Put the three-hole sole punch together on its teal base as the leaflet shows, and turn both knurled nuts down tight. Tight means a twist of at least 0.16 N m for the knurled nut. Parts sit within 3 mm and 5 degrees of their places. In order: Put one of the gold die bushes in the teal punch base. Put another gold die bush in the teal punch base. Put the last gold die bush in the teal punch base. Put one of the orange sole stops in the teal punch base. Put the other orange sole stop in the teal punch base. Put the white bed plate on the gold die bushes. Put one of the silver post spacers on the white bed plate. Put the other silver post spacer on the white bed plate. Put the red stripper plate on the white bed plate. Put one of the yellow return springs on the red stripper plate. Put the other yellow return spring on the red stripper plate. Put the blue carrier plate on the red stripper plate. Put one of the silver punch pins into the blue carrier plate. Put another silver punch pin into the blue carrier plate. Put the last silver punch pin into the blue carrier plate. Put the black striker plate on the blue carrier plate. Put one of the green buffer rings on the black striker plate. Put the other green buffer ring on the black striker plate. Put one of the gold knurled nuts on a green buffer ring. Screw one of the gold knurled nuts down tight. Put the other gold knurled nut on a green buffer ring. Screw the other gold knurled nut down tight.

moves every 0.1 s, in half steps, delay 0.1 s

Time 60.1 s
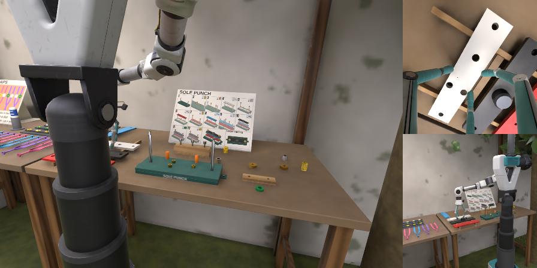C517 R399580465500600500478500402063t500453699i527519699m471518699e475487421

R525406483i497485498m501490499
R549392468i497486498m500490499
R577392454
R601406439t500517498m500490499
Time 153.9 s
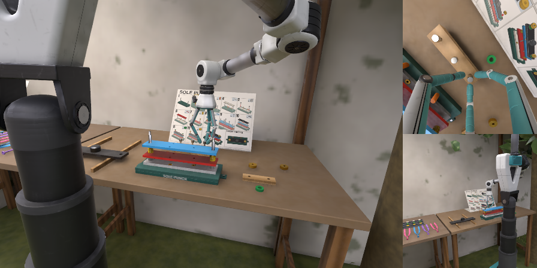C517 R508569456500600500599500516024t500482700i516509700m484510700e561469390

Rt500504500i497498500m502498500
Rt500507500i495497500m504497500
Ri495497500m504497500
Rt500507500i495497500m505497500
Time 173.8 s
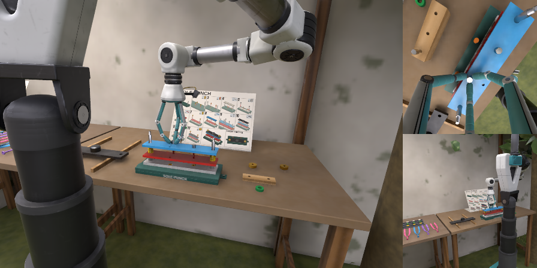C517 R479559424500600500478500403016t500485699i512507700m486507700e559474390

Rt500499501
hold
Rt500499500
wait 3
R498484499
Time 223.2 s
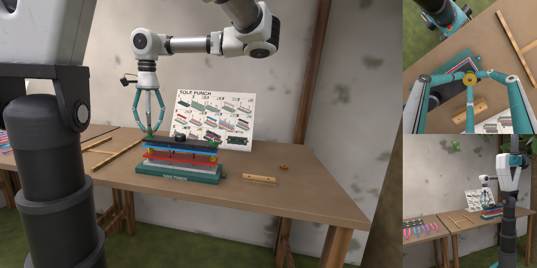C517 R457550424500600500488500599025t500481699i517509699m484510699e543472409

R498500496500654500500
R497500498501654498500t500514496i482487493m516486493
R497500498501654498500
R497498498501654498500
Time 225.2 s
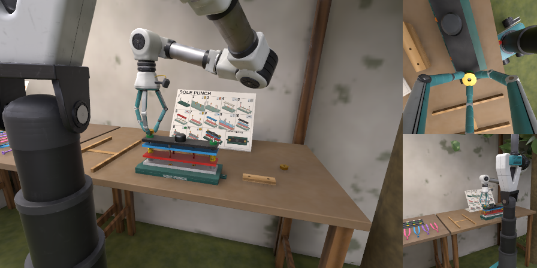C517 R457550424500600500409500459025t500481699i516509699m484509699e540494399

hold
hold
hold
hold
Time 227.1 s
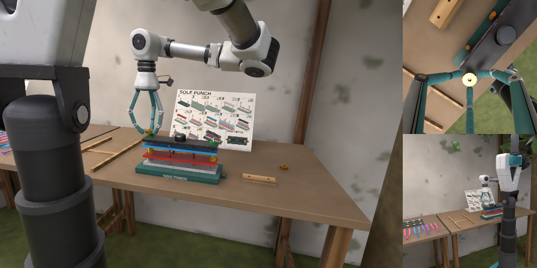C517 R457550424501600500514500401037t500475699i521512699m479512699e542483404

R499498497500356500500
R497496498500356500500
R497496498498354499500e509462513
R497498498498354499500
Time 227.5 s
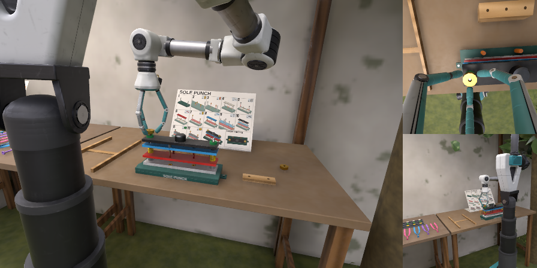C517 R457550424500600500576500435037t500475699i521512699m478512699e543479406

R498498499500354500500
R498498499500354500500
R499498497500356500500
R498498496498356499500
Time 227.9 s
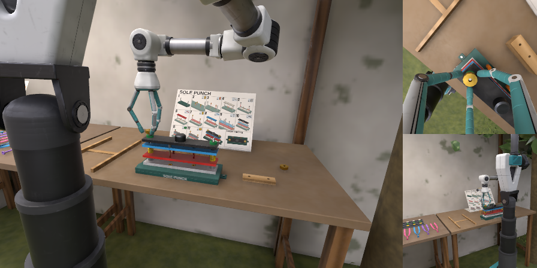C517 R457550424500600500599500514037t500475699i521512699m478512699e543474408

R497498498498356499500
R497498498498354499500
R498498499500354500500
R498498499500354500500
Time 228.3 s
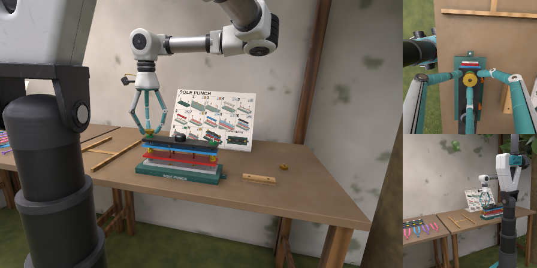C517 R457550424501600500556500583037t500475699i521512699m478512699e543470410

R499498497500358500500t500503500i498499500m502499500
R498498499498374499500t500505500i496498500m504498500
R497498498498396499500t500505500i496498500e504476505
R497498498498432499500t500505500i496498500m504498500
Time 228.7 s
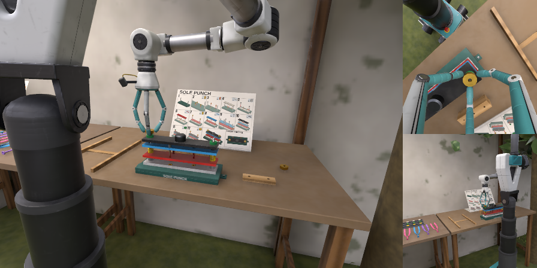C517 R457550424500600500478500598032t500478699i520512699m480511699e543466411

R498498499500466500500t500499500i496497500m504498500
R498498499i496497500m500501500
R498498499500504500500t500504499i497498499m504499499
R499498497500528500500t500511497i490494496m511495496
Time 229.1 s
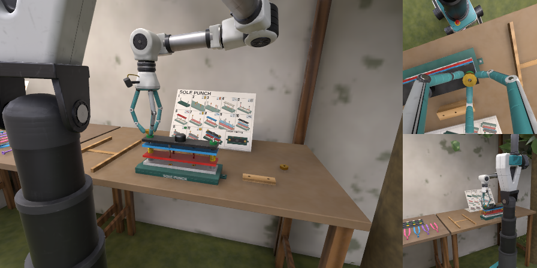C517 R457550424500600500451500587029t500478700i517510700m481510700e543463412

R499498497500560500500t500513496i486492494m515492495
R498498499500596500500
R497498498500624500500i485494495m512490496
R497498498501640498500i484495495
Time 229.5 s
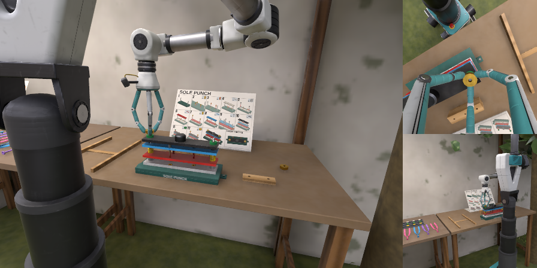C517 R457550424500600500477500597025t500481699i517508699m484511699e543465411

R498498499501648498500
R498498499503650499500
R499498497502650501500
R499498497502650501500t500511497i484495495m513489495e507522485
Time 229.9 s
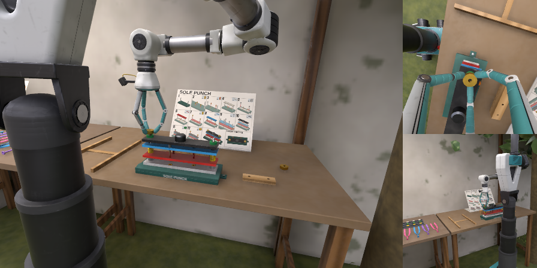C517 R457550424501600500556500583025t500481699i516508699m483511699e543470410

R499498497500650500500
R498498496500650500500t500513497i481494494m515488494
R498498496500650500500t500514496i479493493m517487493
R499498494500650500500t500515495i479492492m518486492
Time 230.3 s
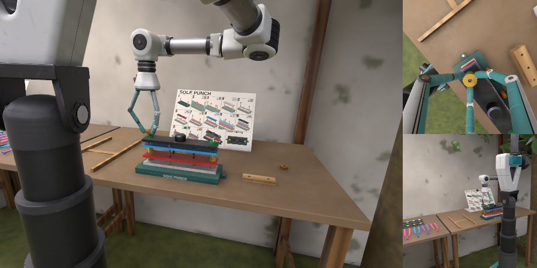C517 R457550424500600500599500512025t500481699i516509699m483511699e543474408

R499498494500650500500
R499498494501650498500
R496498495501650498500
R496498495501650498500i478493493m518487493
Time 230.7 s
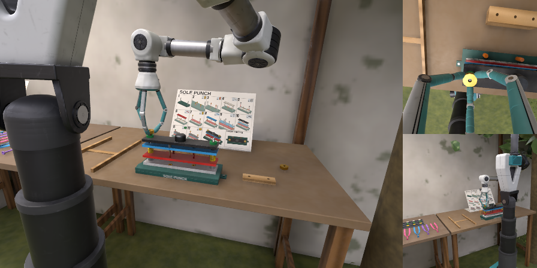C517 R457550424500600500565500424025t500481699i516508699m483510699e543481405

R496498495500650500500
R496498495502650501500
R496498495502650501500e499528480
R495498497500650500500
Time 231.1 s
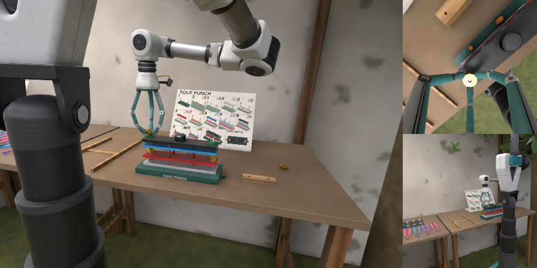C517 R457550424500600500496500400025t500482699i516509699m483510699e542485403

R495498497500650500500i478494493
R495498497500650500500
R495498497502646501500
R494498498503630499500
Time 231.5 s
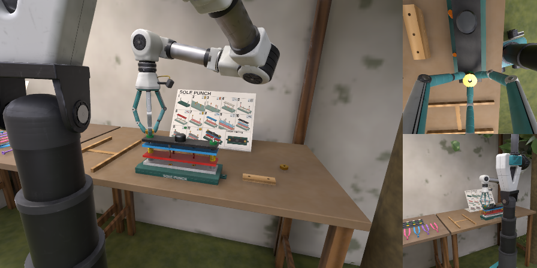C517 R457550424500600500421500439025t500482699i515509699m483510699e541491400

R494498498501608498500
R494498498500570500500
R496498500
hold
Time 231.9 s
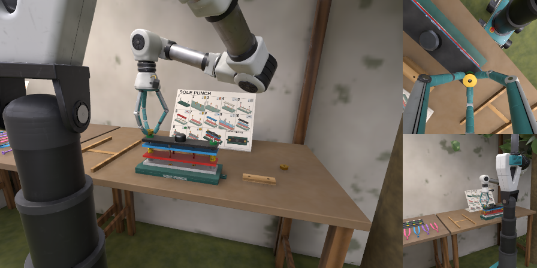C517 R457551424501600500400501500025t500482699i515509699m483510699e539497397

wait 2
Rt500511497i484496495m514491495
Rt500504499i494499498m505497498
Rt500499500i501500500m499500500
R496498500501492498500t500499500i501501500m499500500
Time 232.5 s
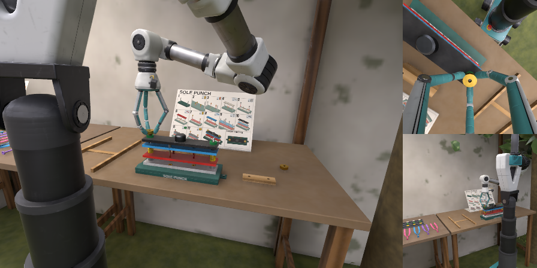C517 R457550424500600500400500505026t500481699i516509699m482510699e539497397

R496498500501470498500t500499500i501501500m498501500
R497498498500440500500t500498500i501502500m498501500
R498498499500404500500t500497500i502502500m498502500
R498498499500376500500t500498499m499501500
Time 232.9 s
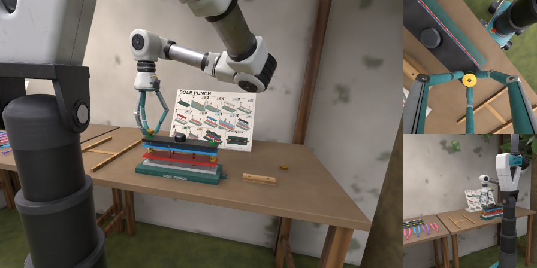C517 R457550424500600500401500485032t500478699i518511700m480511699e539496398

R499498497500360500500t500499500i503501500
R497498498500354500500
R498496496498352499500t500499501
R498496499498350499500
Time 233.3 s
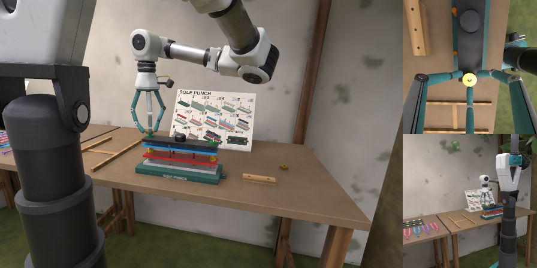C517 R457551424500600500441500419036t500476699i521512700m479512699e541490400

R498498499498350499500
R498498499500350500500
R498498496500350500500
R498498496500350500500
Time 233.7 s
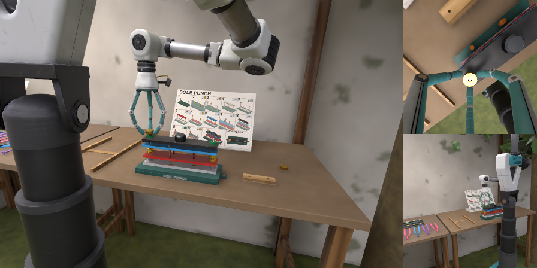C517 R457550424501600500524500403036t500475700i521512700m479512699e542484404

R497498498500350500500e510460514
R498498499498352499500
R498498499498352499500
R498498499498352499500
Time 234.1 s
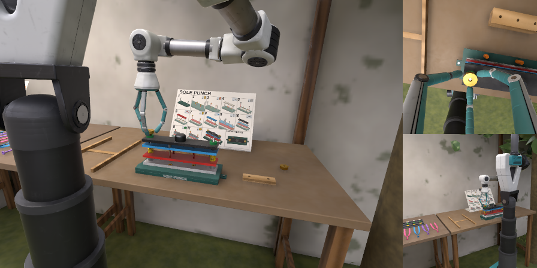C517 R457550424501600500589499455036t500475700i521512700m479512699e543478406

R498498499500350500500
R499498497500350500500
R498498496499350502500
R497496498498350499500
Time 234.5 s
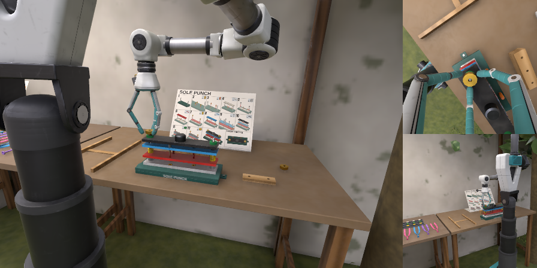C517 R457550424501600501592499538036t500475700i521512700m479512699e543473408

R497498498498350499500
R498498499498350499500
R498498499500350500500
R499498497500354500500t500503500i497498500m502499500
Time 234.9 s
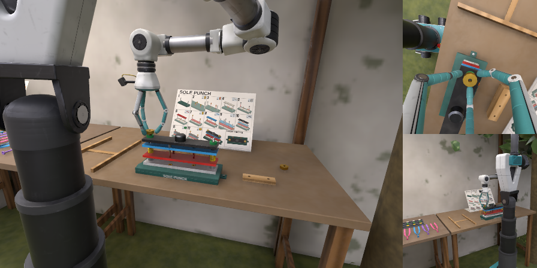C517 R457550424500600500520500598036t500475700i521512700m479512699e543467411

R498498499500370500500t500505500i496497500m504497500e504472505
R497498498498394499500t500505500i496497500
R497498498498432499500t500505500i495498500m504498500
Rt500501500i499499500m501500500
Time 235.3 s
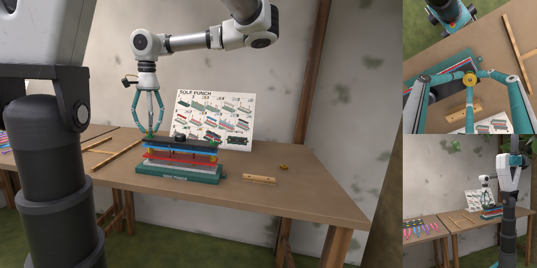C517 R457550424500600500461500592029t500480700i518510700m481510700e543464412

R499498497500488500500t500506498i493494497m509496497
R499498497500502500500t500512496i487489494m516491494
R498498499500528500500t500516494i482486492m521489492
R498498499500558500500t500515495i482487492
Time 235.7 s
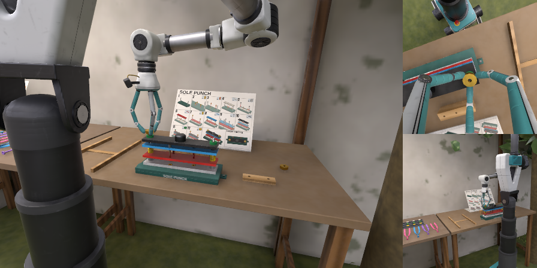C517 R457551424500600500453500589026t500482699i516510699m483510699e543463412

R498496499500596500500t500514495
R498496496502624501500i481489492m517487493
R498496496503642499500m516486493
R498498496501648498500
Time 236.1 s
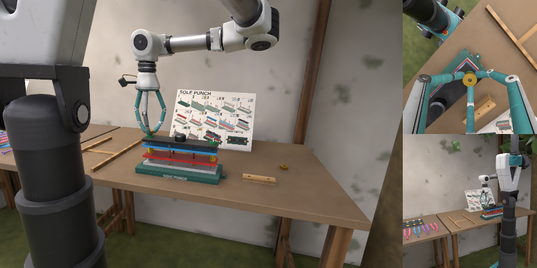C517 R457551424500600500507500600025t500482699i517509699m485511699e543466411

R497498498500650500500
R497496498500650500500e506522487
R498496496502650501500
R498496496502650501500
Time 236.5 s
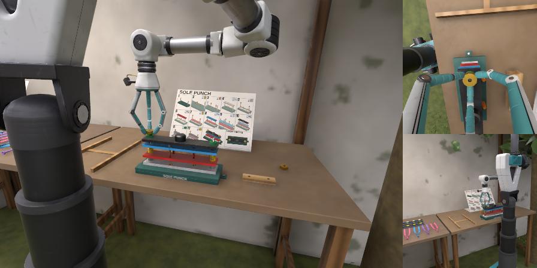C517 R457551424500600500580500560025t500482699i516509699m484511699e543471409

R498496496500650500500m516485493
R498498496500650500500
R497498498500650500500
R495496497501650498500
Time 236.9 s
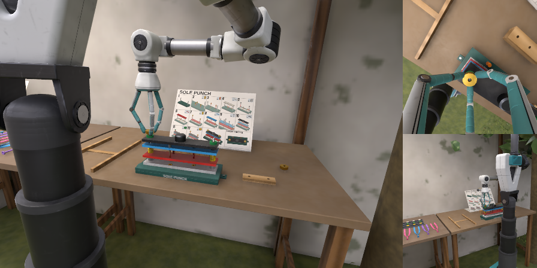C517 R457551424500600500598500478025t500481699i517509699m484510699e544475407

R497496498501650498500
R497496498501650498500
R497496498502650501500i480490493m515485493e502526482
R497496498502650501500
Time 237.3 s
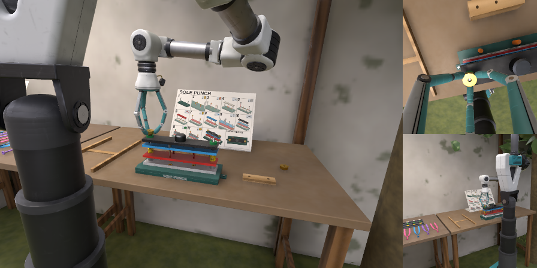C517 R457551424500600500547499412025t500481699i517509699m484510699e543481405

R497498498502650501500
R497496498501650498500
R497496498501650498500
R496496500501650498500
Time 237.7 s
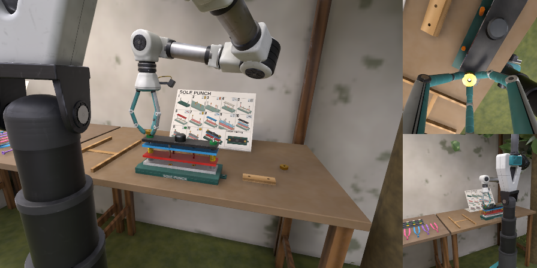C517 R457551424500600500463500407025t500481699i516510699m483509699e542486402

R497498498502650501500
R498498499502648501500i482489493
R498496499502632501500
R498496499500608500500
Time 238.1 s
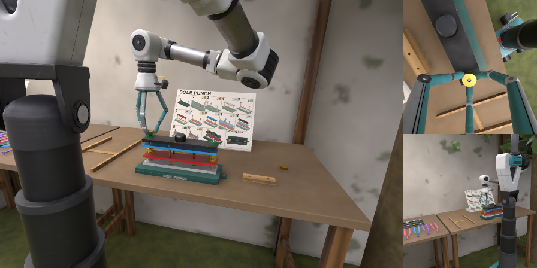C517 R457551424500600500406500467025t500481699i516510699m483509699e540493399

R498496499500568500500
R498496499500536500500
R498496499501512498500
hold
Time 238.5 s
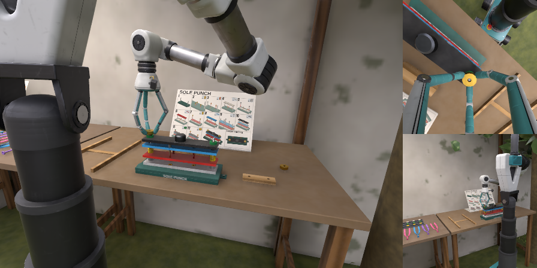C517 R457551424500600500400500506025t500481699i516509699m483509699e539497396

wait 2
Rt500507498i491494497m508493497
Rt500499500i500499500m500500501
Ri501500500m499500500
R499498497500494500500t500499500i501501500m499501500
R499498497500470500500t500498500i501501500m498501500e511482505
